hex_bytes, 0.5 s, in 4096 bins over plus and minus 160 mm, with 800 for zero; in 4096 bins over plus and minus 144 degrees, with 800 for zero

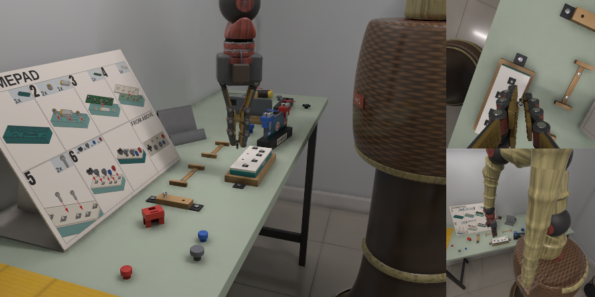R 32 287 845, 0 100 -1, -100 0 -9, 8. Base. Camera 382, 0 35 94, 100 0 0

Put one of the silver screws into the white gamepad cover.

77276891D8047FA78BFFF800800800
